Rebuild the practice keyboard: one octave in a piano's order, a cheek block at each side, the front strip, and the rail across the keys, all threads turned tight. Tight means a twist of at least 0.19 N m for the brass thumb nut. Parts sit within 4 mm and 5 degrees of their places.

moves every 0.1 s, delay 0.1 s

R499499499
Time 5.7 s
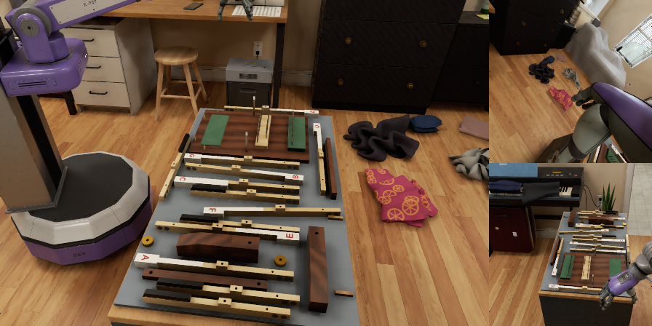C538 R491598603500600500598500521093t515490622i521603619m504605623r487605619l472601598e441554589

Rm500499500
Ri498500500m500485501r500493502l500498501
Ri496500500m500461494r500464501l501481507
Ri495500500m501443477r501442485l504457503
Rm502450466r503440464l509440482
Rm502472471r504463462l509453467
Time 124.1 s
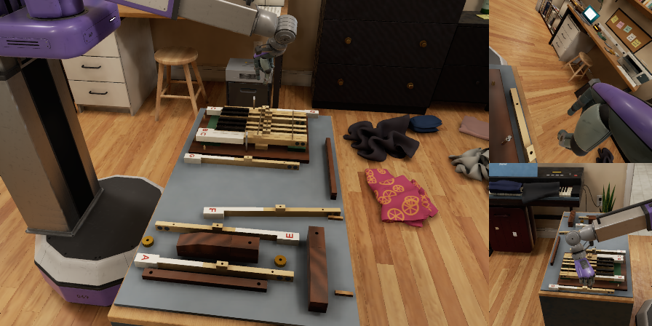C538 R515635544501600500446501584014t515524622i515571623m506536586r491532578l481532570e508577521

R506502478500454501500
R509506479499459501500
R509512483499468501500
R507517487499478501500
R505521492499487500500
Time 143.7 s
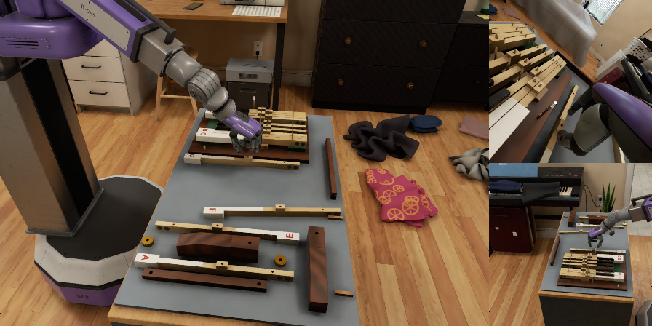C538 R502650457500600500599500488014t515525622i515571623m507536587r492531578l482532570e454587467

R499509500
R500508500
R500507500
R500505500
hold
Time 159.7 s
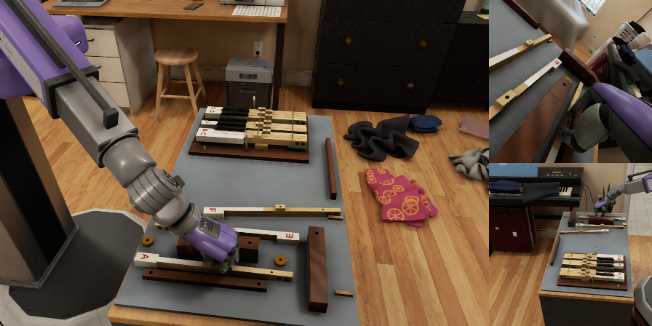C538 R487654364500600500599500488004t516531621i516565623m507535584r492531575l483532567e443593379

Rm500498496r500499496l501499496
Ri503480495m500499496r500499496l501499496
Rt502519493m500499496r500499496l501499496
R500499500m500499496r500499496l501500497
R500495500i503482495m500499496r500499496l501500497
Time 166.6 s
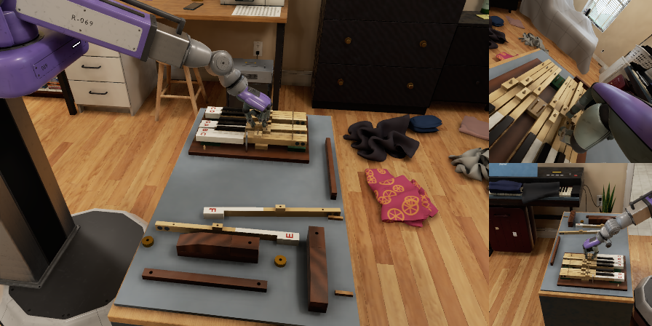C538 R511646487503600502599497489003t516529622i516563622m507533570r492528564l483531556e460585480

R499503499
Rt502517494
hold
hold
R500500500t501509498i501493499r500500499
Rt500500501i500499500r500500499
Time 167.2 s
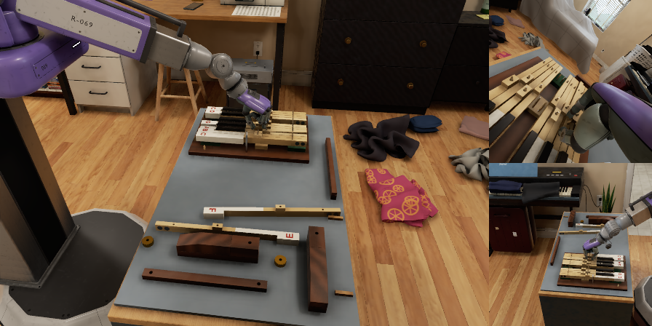C538 R511647487503600501599497489003t516529622i516563622m507533570r492528564l483531556e460587480

Rt500499500i500501500r499500500
Rr499500500
Rt500499499i500501500r500500499
Rt500499500i500501500r500500499
Rt500495500i499505501m500500501r500500501l500500501
Rt500494500i500508500m500502505r500501505l500500502
Rt500494500i500508500m500501510r500501506l500500506
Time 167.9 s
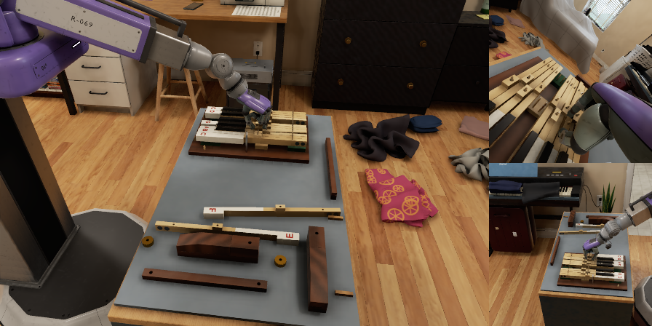C538 R511647487503600501599498489007t516527622i515566623m507533570r492528565l483531557e460587480

R499499499t499495500i500506500m500502512l500501510
Rr499502508l500501507
Rm500501503r500501503l500500503
R500497500t499499501i500500499m499501503r500501503l500501502
R500493500t499500501i500499500r500501503l500501502
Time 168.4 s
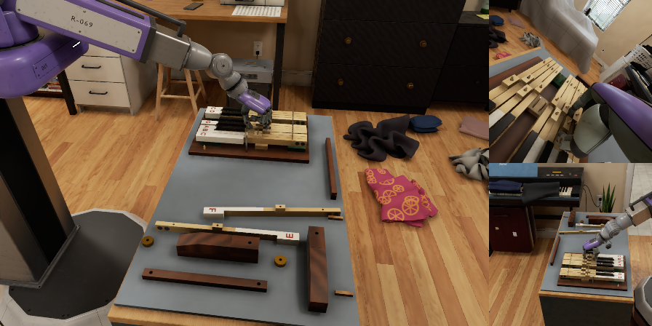C538 R511647487503600501599498489019t515521621i515574623m507535583r491530575l482531566e460587480

R500487499t500502500m500501503
R500481497t500504500i500498500l500500504
R503477491
R507476482500499500500i500498500
R512481468t500501500
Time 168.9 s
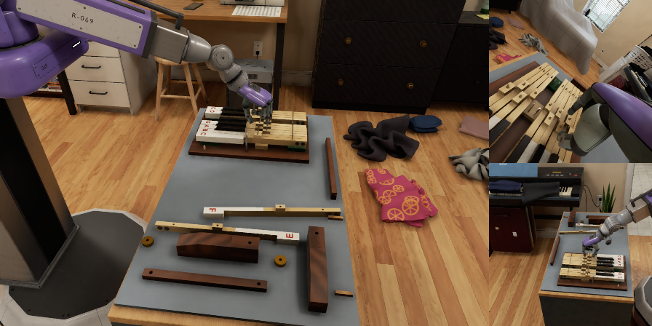C538 R512640485503600501599497489016t515523622i515572623m507536586r491531578l482532569e460580479

R516488455500498500500
R518495445499498501500
R518497437499498501500
R515498435499498500500
R512499433499498500500
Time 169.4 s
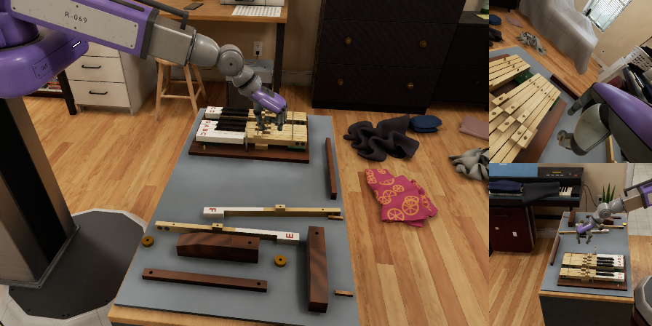C538 R520634462501600501600499492014t515524622i515571623m507536586r491531578l482532570e468576459

R508500432499498500500
R503500432499498500500
R499500434499498501500
R497501435499498501500
R496505444499498500500
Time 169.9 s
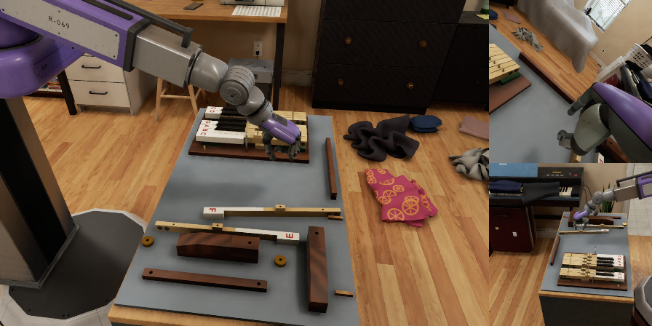C538 R524635426500600501600500496014t515524622i515571623m507536586r491531578l482532570e472576429

R495511455499498500500
R495517469
R496520483
R498519494
R499514499
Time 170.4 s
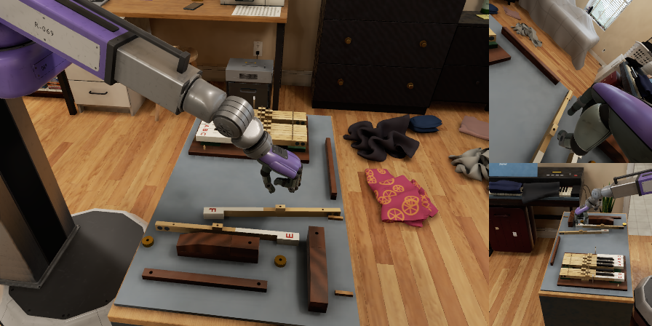C538 R522642406500600500600500499014t515524622i515571623m507536586r491531578l482532570e472582411

R499508500
R499503500
R500500500
hold
hold
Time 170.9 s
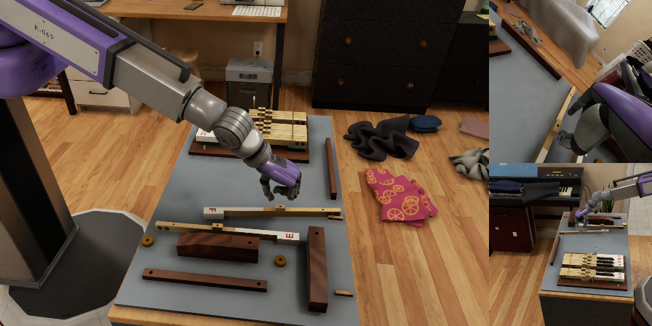C538 R522646405500600500600500499014t515524622i515571623m507536586r491531578l482532570e472586410

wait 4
R499506502
R499512503
R499513502
R499511501
R499510500
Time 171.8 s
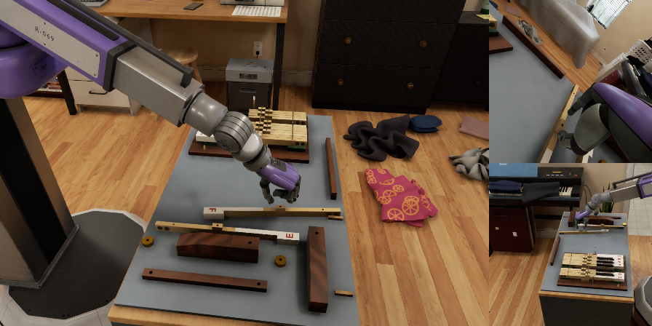C538 R522650406500600500600500499014t515524622i515571623m507536586r491531578l482532570e472589411

R499509500
R499506500
R499504500
hold
hold
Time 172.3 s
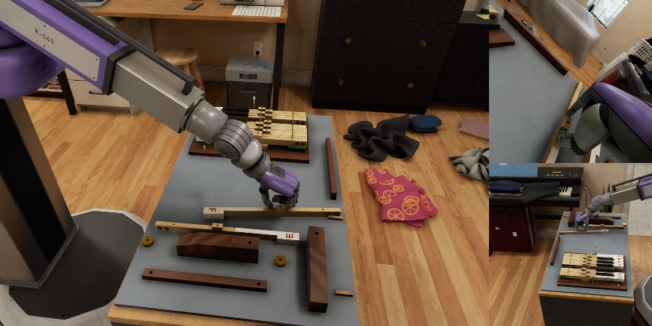C538 R522654406500600500600500499014t515524622i515571623m507536586r491531578l482532570e472593411

R500501500t500502500
Rt500505500i500496500
hold
Rt500505500i500495500
Rt500505500i500495500
Rt500505500i500499500
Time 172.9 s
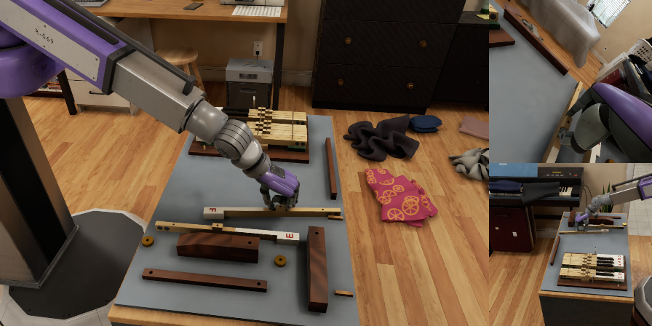C538 R522654406500600500600500499009t515528622i515567623m507536586r491531578l482532570e473593411

Rt501505498i501494499
Rt501511496i502486497m500499497r500499496l501500498
Rt502518493i503478495m500498496l501499496
Rt502519493i503478494m500498496r500499496l502499496
Rm500498496r500499496l502499496
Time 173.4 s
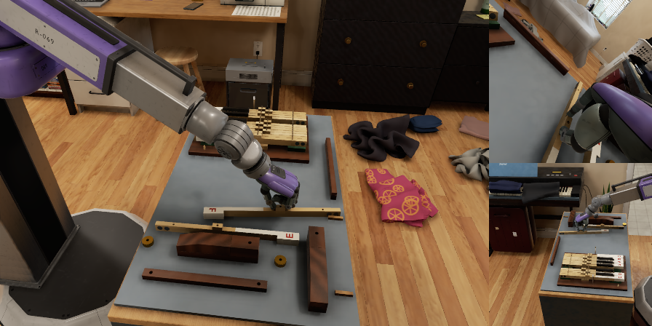C538 R522654406500600500600500499004t515531621i515564623m507535583r492531575l483531567e473593411

Rt502519493m500498496r500499496l501500496
Rm500499496r500499496l501499496
Rm500499496r500499496l501499496
Rm500499496r500499496l501500497
R499499500m500499496r500499496
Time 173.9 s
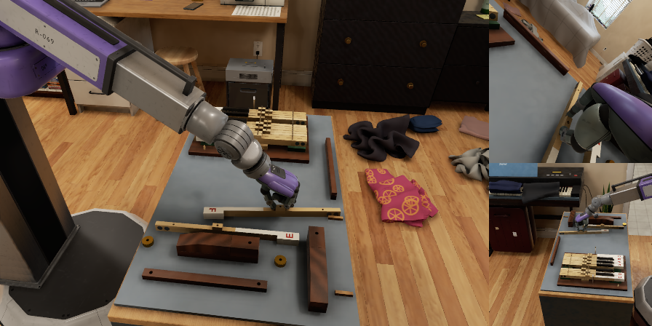C538 R522654406500600500600500499002t515531621i515564622m507533577r492529570l484530560e473593411

R499496500m500499496r500499496l500501499
R499491500
R499483500m500500497r500500496l500501499
R499475500
R500468499
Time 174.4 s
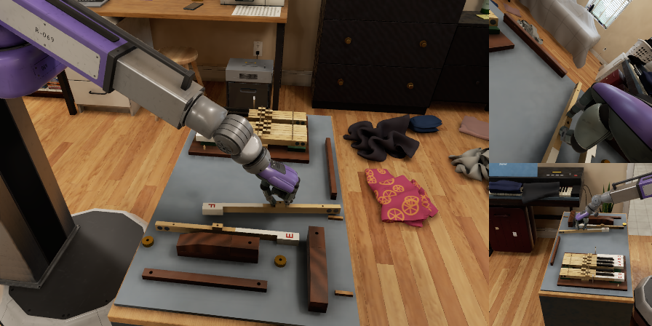C538 R522650406500600500600500499002t515531621i515564622m507532572r492528566l483531557e472590411

R500465500m500501498r500500497
R500464502
R501466507
R503472517500500501500
R506480528500501501500
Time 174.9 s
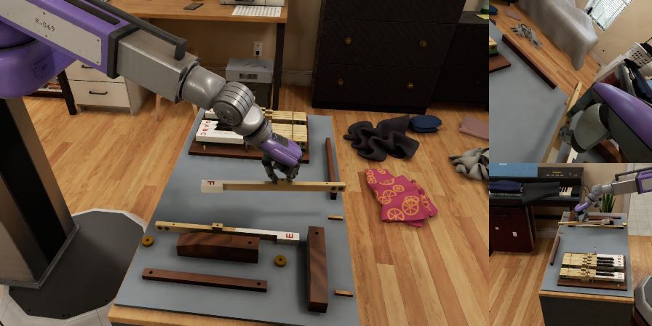C538 R522632408500600500600500499003t515531621i515564622m507533570r492528564l483531557e472576413

R508488541500501501500
R509494551501502502500
R508497558501502502500
R506499561500502502500
R502499561500502502500
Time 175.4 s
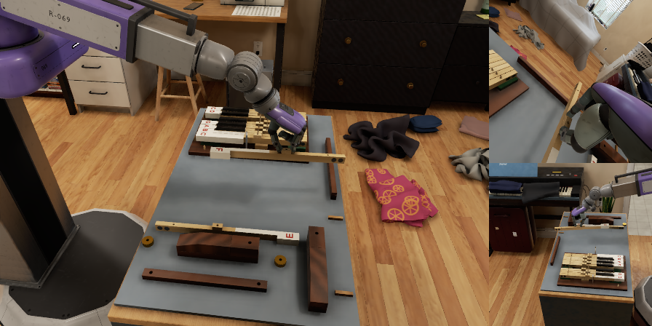C538 R526628433496600500600504496003t515531621i515564622m507533570r492528564l483531557e476570432

R499499562501502502500
R496499562501502502500
R493499562501502502500
R490499560501502502500
R487499560501502502500
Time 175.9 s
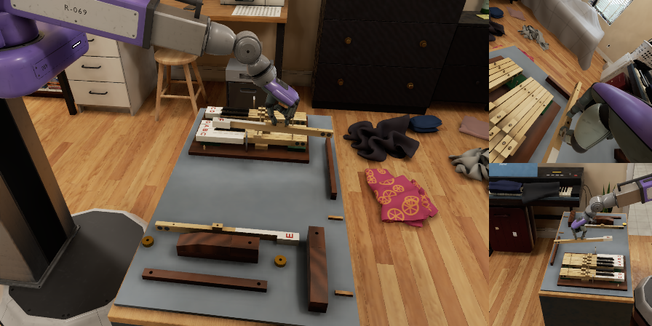C538 R525628466492600500599508492003t515531621i515564622m507533570r492528564l483531557e477569460

R484499558501502502500
R483499556501502502500
R483503549501502502500
R485507538501501502500
R489511525
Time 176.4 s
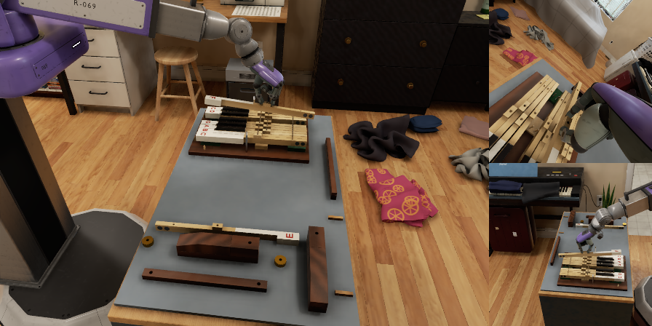C538 R517629495489599501599511488003t515531621i515564622m507533570r492528564l483531557e471569485

R493512514
R497510506
R499507501500501500500
hold
R499501499
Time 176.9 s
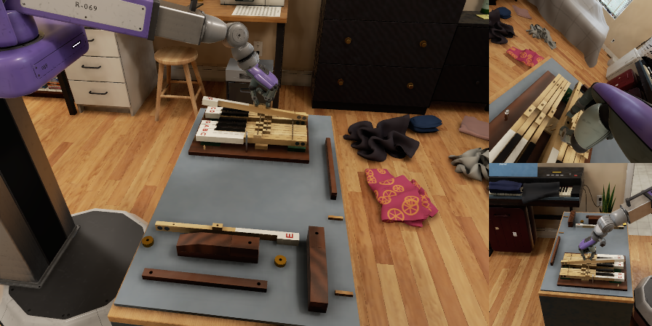C538 R514635501488599501598512487003t515531621i515564622m507533570r492528564l483531557e470573492

hold
hold
hold
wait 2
R499498498
hold
